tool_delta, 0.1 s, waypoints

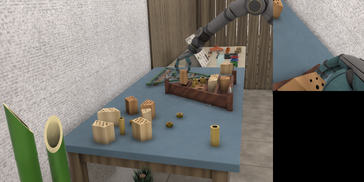R 226 357 1509, 0 100 0, -94 0 35, 34, tips 13 16 104, 20 62 105, 6 62 105. Base. Camera 491, -2 28 96, 100 8 0

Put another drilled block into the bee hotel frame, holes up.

R499502503500500501487t502522495i499489498m500490497 B500500501
